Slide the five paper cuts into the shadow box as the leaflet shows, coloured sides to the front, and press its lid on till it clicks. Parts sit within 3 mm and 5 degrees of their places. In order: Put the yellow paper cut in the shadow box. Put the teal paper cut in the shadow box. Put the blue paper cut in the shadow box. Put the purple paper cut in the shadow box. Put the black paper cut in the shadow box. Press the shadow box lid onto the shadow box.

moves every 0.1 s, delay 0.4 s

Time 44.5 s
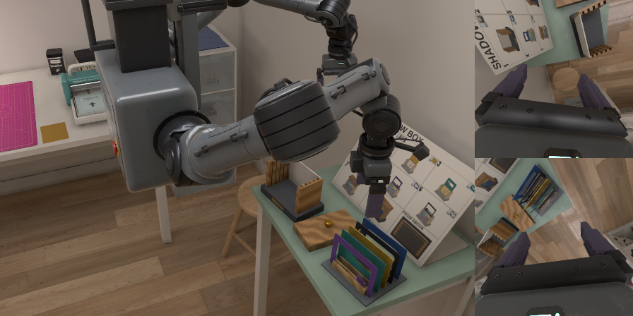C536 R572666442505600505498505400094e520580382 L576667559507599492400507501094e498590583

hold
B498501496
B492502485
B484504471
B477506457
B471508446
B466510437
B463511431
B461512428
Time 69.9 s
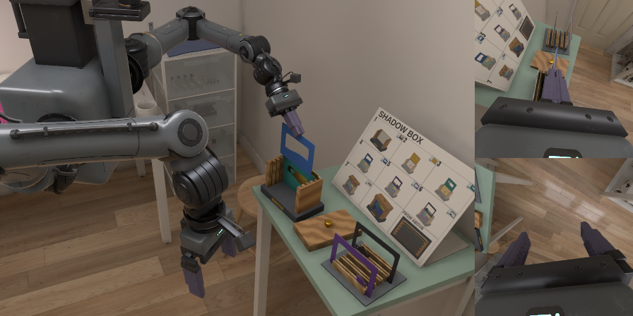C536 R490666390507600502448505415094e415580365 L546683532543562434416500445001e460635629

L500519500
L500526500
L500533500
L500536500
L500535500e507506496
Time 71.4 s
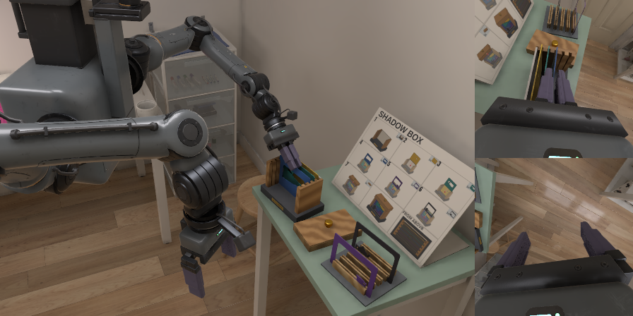C536 R490666390507600502448505415094e415580365 L546714533543562434416500445005e465642626

L502488495500500500510
L505478487
L511480473
L516488459
L519494451
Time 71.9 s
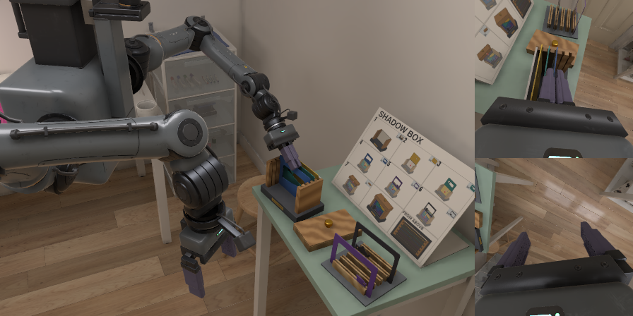C536 R490666390507600502448505415094e415580365 L546712532543562434416500445005e465641626

L519499450501499501500
L519501450e538502465
L519501451
L519502451
L519504451
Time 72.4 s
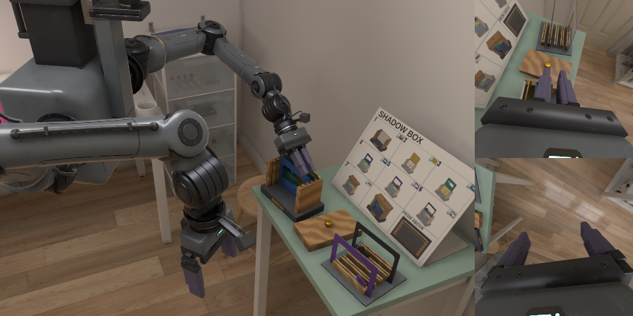C536 R490666390507600502448505415094e415580365 L555706510543562435416500445015e481643614

L519505451
L519506451500499500500
L519507451
L518507452
L517508454501500500500
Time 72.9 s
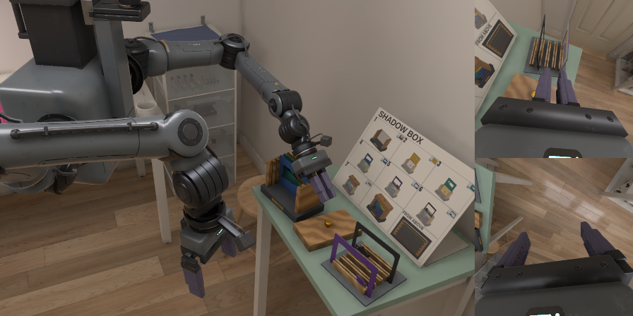C536 R490666390507600502448505415094e415580365 L566707483543563435417500445015e499646591

L516508459
L513506468500499500500
L509505479
L504503490
hold
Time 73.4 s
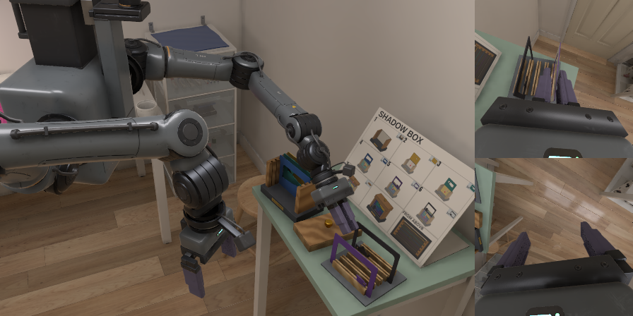C536 R490666390507600502448505415094e415580365 L575711459543564436417500445015e506649569

hold
hold
hold
L500506500
L500513500
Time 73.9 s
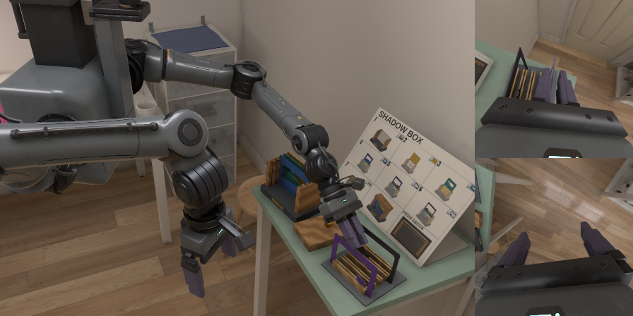C536 R490666390507600502448505415094e415580365 L578713451543563436417500444015e508650557

L500515500
L500513500500500500484
L500508500
L500503500
hold
hold
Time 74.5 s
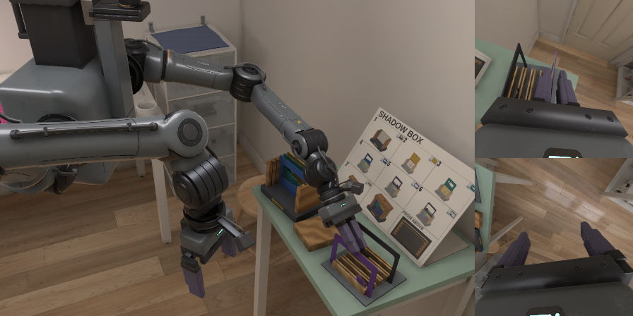C536 R490666390507600502448505415094e415580365 L578718451543563436417500444015e507653556

hold
hold
hold
hold
L500487500
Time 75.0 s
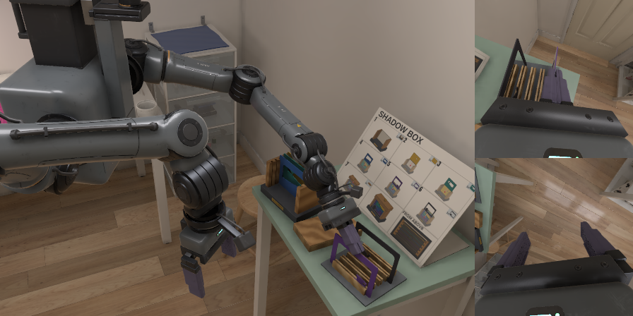C536 R490666390507600502448505415094e415580365 L578719451543563436417500444001e507654556

L500473500
L501460500
L500453500e504472506
L499447501
L498447505
L493454518
L486463531
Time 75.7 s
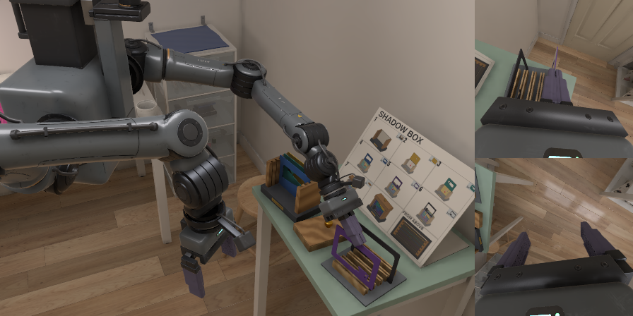C536 R490666390507600502448505415094e415580365 L578706451543563436417500444001e508645559

L482479542
L479493548501501500500
L478500550
L478502551
L478503551
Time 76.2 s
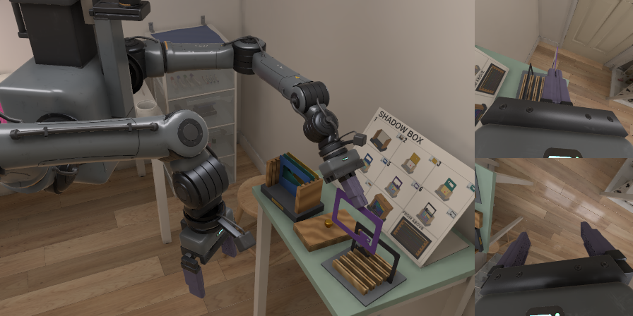C536 R490666390507600502448505415094e415580364 L575683459544563436417500444001e508635569

L477504551
L477504551e467499546
L477504551499501501500
L478503551
L478503551500501500500
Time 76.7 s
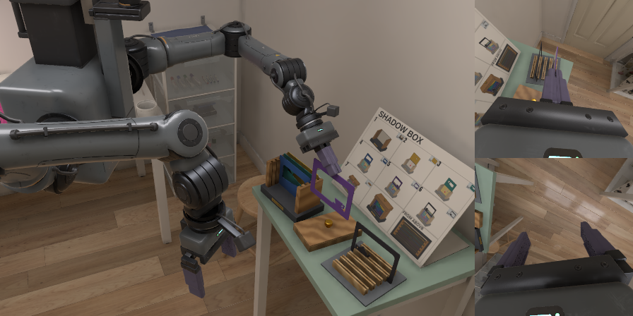C536 R490666390507600502448505415094e415580364 L561681489544564436417501444001e493635601

L479503549
L480503545
L485502535
L490502523
L495501511
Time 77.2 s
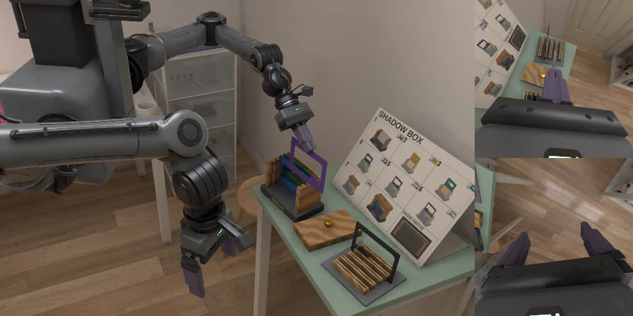C536 R490666390507600502448505415094e415580365 L549682517543563435417500445001e471635622

hold
hold
hold
hold
L500508501
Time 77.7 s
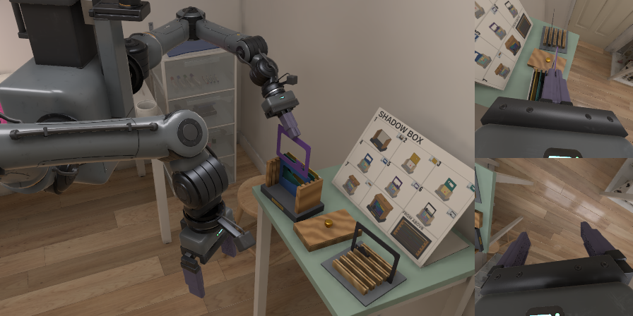C536 R490666390507600502448505415094e415580365 L543683530543563435416500445001e460635629

L499516501
L499517501
L500515500
L500516500
L500518500
L500526500
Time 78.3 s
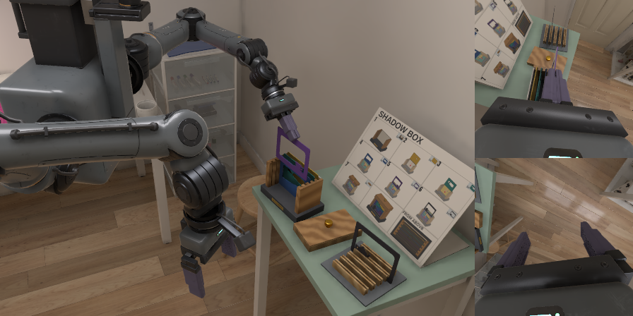C536 R490666390507600502448505415094e415580365 L543687530542563435416500445001e460636629

L500534500
L500536500e505508497
L500534500e507505496
L500526500e505505497
L500517500500500500510
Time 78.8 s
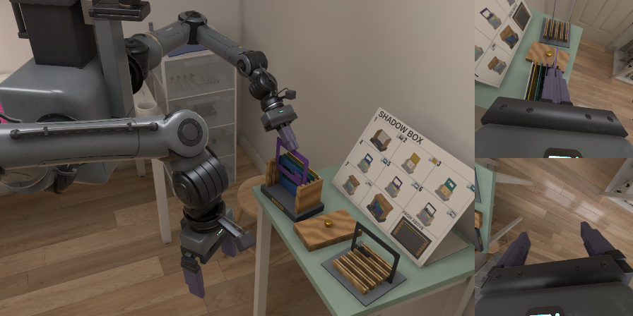C536 R490666390507600502448505415094e415580365 L543699531542563435416500445001e462639628

L500509500500500500507
L500503500
hold
hold
hold
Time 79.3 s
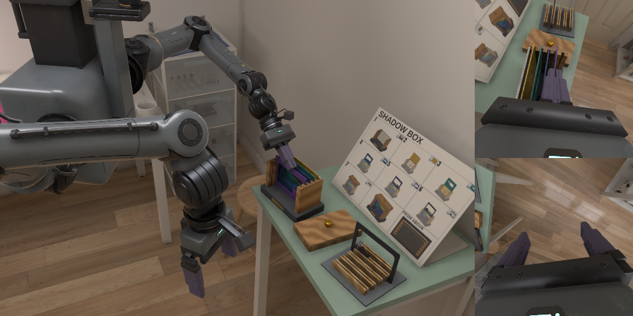C536 R490666390507600502448505415094e415580365 L543713530542563435416500445001e464642626

hold
hold
L503488496500500500510
L508478490
L517480477
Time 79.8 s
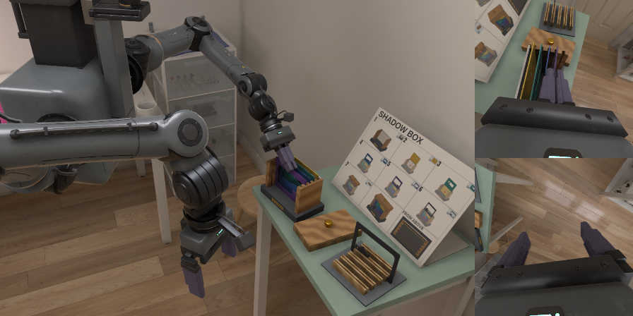C536 R490666390507600502448505415094e415580365 L543714530542563435416500445005e464642626

L526488465
L531494459
L532498459500499500500
L531500459
L531502458
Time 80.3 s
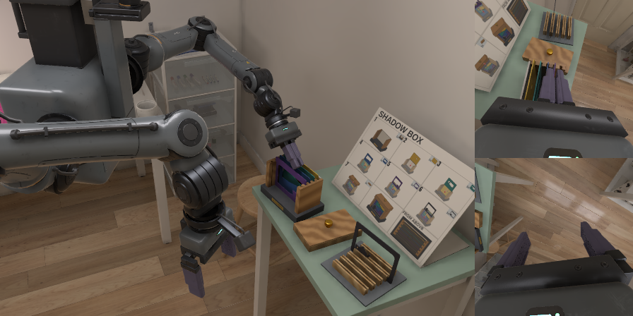C536 R490666390507600502448505415094e415580365 L550706521542563435416500445016e473642621

L531503458e532503460
L531503459e530502457
L531505459e526504456
L531506459
L531507459
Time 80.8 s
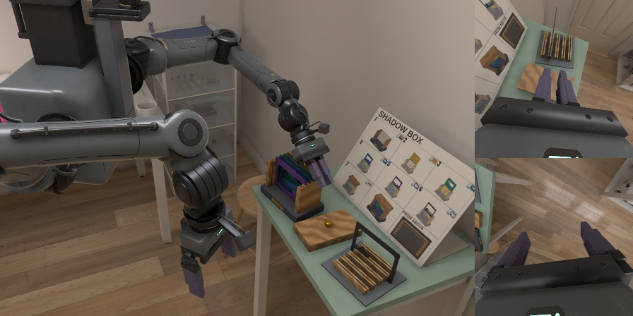C536 R490666390507600502448505415094e415580365 L567706498542563435417500445015e493645601

L531507460500499499500
L529508462
L527508466
L521507474
L514505482
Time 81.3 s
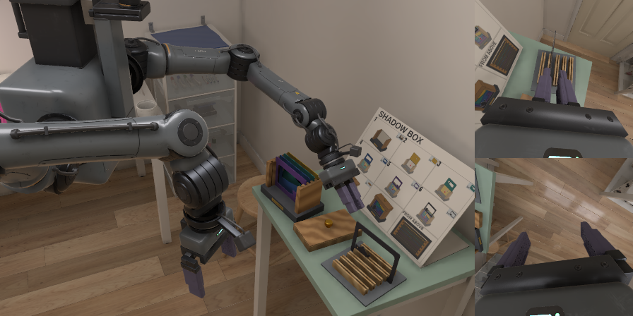C536 R490666390507600502448505415094e415580365 L583709477542563435417500445015e503647580

L507503492
hold
hold
hold
L500507500
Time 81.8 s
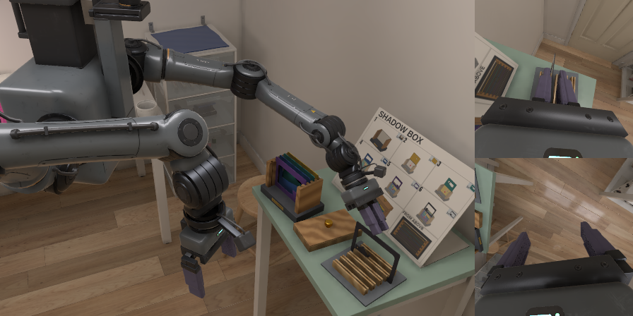C536 R490666390507600502448505415094e415580365 L594713462543563436417500444015e508650554

L501513500
L500515500
L500512500499499500484
L500508500
L501504500500500500500
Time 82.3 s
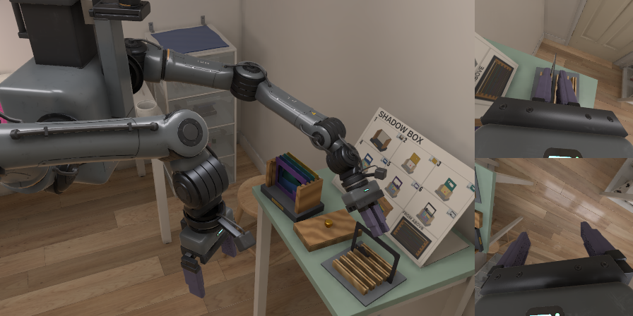C536 R490666390507600502448505415094e415580365 L595716462543563436417500444015e508651553

hold
hold
hold
hold
hold
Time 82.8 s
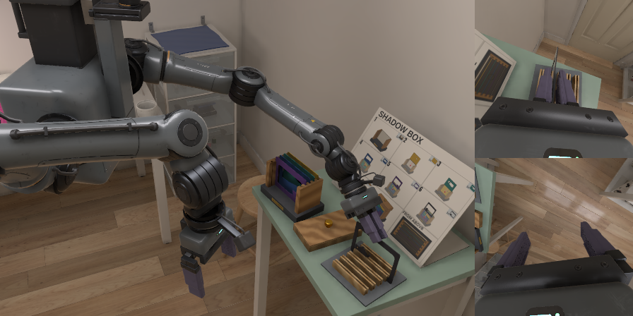C536 R490666390507600502448505415094e415580365 L595719462544563436417500444006e507653552

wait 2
L500487501
L500473501
L501460501
L500453500
L499448501
L496448504
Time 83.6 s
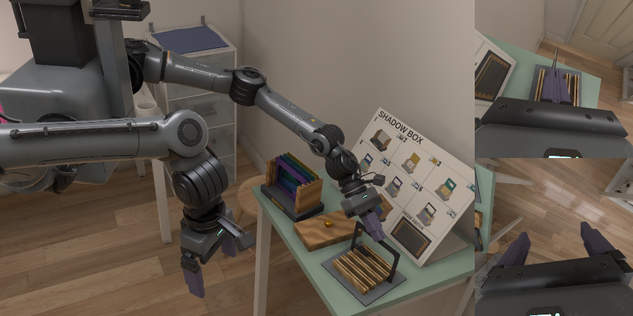C536 R490666390507600502448505415094e415580365 L595715462544563435417500444001e508650554

L488454514
L479463525
L471478535
L467492539
L465501541
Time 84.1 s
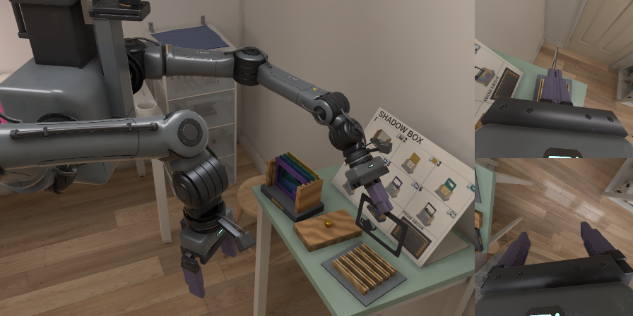C536 R490666390507600502448505415094e415580365 L593689464544563436417500444001e508637563

L464502542
L464503542e474499549
L464504542500501501500
L464504542
L465503543
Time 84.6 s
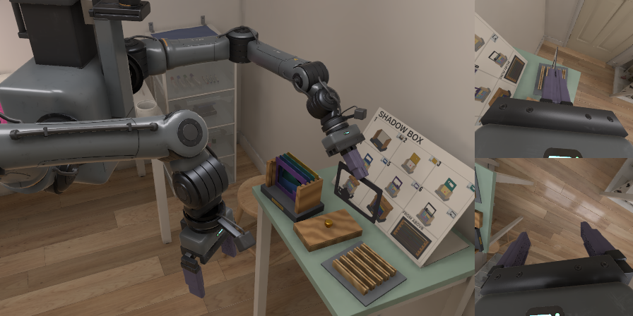C536 R490666390507600502448505415094e415580365 L576681484544563436417500444001e499635592

L465503542500501500500
L464503542
L465504540
L469504537500501501500
L476503529
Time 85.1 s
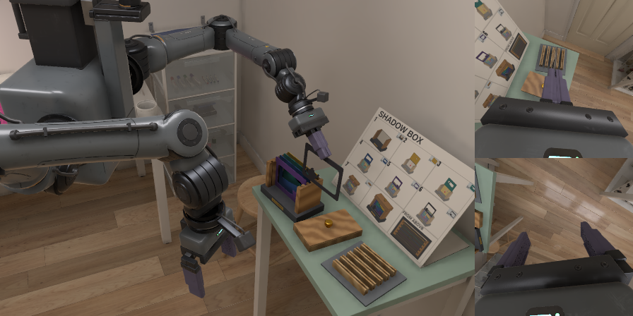C536 R490666390507600502448505415094e415580365 L557682508544563436417500444001e481635615

L483502520
L491501510
hold
hold
hold
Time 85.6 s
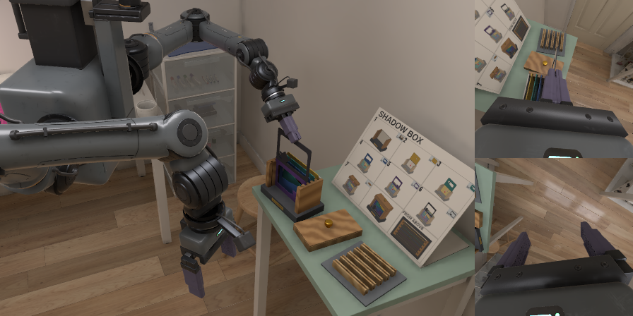C536 R490666390507600502448505415094e415580365 L541683526543563435417500445001e461635628

L500508500
L500516500
L500517500
L500516500
L501516500
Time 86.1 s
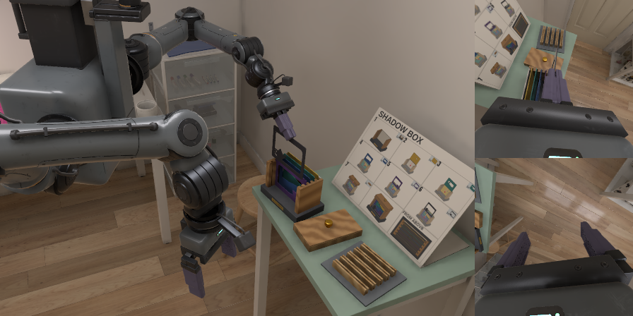C536 R490666390507600502448505415094e415580365 L540683528543563435417500445001e460635629

L500519500
L500526500
L500533500e504505498
L500536500
L500534500
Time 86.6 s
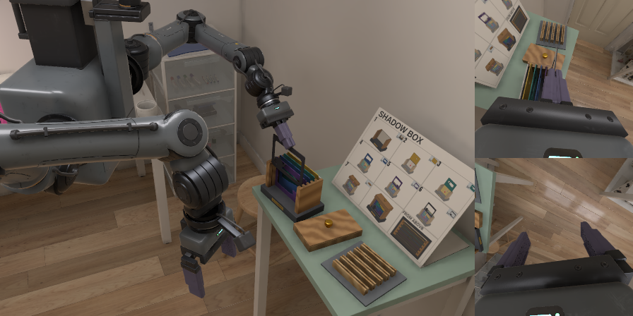C536 R490666390507600502448505415094e415580365 L540693528543563435416500445001e460638628

L499527500
L500517500500500499510
L500509500500500500507
hold
hold
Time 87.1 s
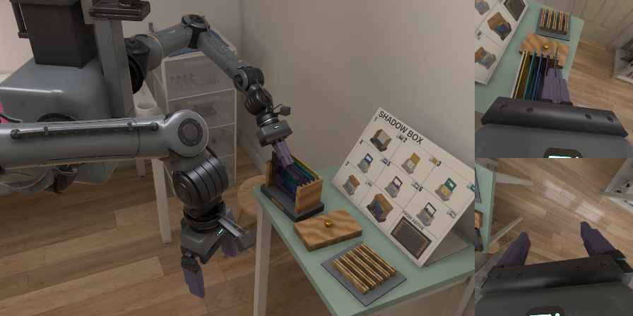C536 R490666390507600502448505415094e415580365 L540711528542563435416500445001e463642627

hold
hold
hold
hold
L502488499500499500540
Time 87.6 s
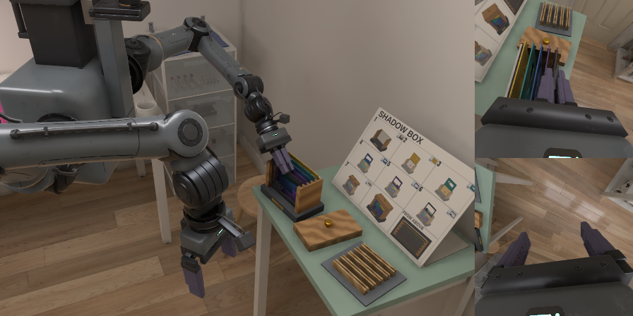C536 R490666390507600502448505415094e415580365 L540714528543563435416500445006e464643626

L505476497500496500540
L510477492500490500540
L514485487500485500540
L516493485500482500540
L516497485500481500529
L516500486500482500500e526504481
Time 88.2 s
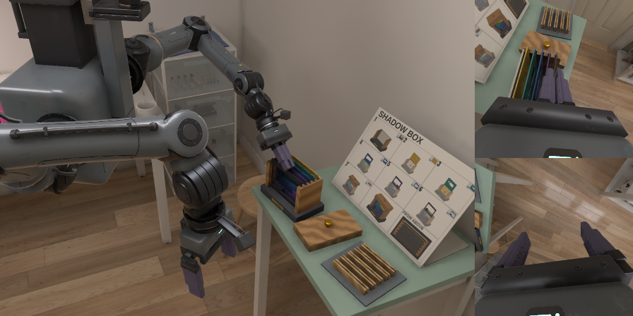C536 R490666390507600502448505415094e415580365 L541707527546563437419500441005e464641626

L516501486500482500500e529501477
L516501486500482500500e529504475
L515502486501482501500e531506471
L515504486501482501500e532506468
L516504487500482500500e529508464
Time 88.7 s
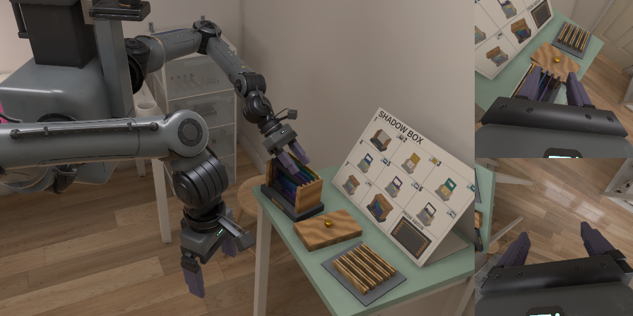C536 R490666390507600502448505415094e415580365 L549705520562563453440499420048e474643620

L515507487500482500500e528509460
L514510487501482500500e528511455
L514513486501481500500
L514515486500481500500
L513521486500482501500
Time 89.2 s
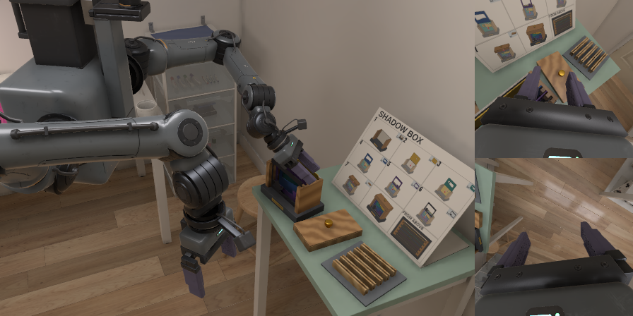C536 R490666390507600502448505415094e415580365 L559706512574564479474499403048e493647599

L513527487501482501500
L512533488501483500500
L510536489500484500500
L507531492500488501500
L505522495500492501500
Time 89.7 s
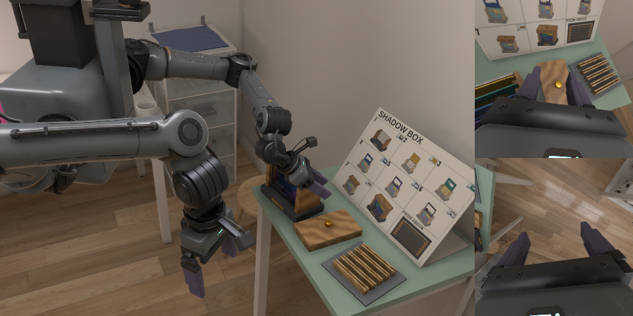C536 R490666390507600502448505415094e415580365 L566715504576564506508499400048e503658572

L503512498500496500500
hold
hold
hold
L500509500
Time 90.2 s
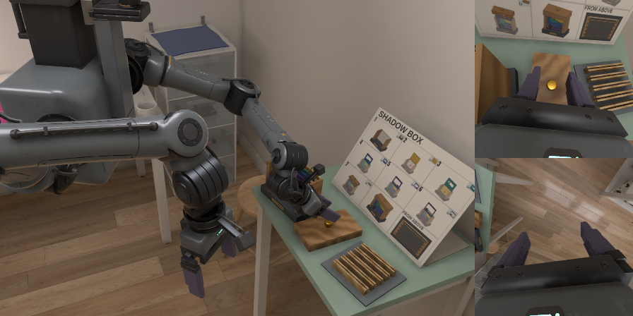C536 R490666390507600502448505415094e415580365 L571729499573565523530500405048e503665557

L501518500
L500519500
L500516500500500500460
L500510500500500500460
L500504500500500500460
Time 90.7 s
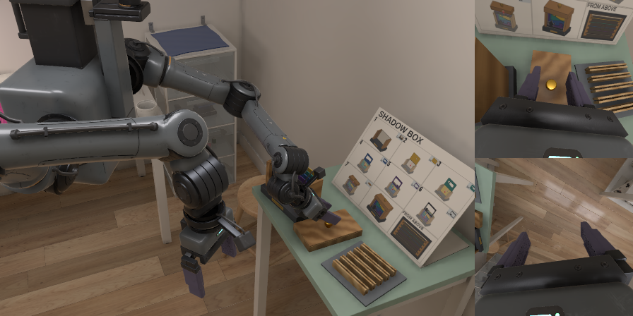C536 R490666390507600502448505415094e415580365 L571732499573564523531500405048e503666556

L500501500
hold
L500500500500500500465
hold
hold
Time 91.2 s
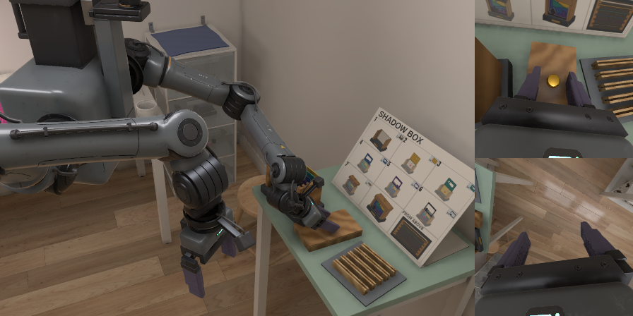C536 R490666390507600502448505415094e415580365 L571739499573564524531500405042e503667555

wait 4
L500485500
L500469500
L501457501
L501454500
L500461498e495512494
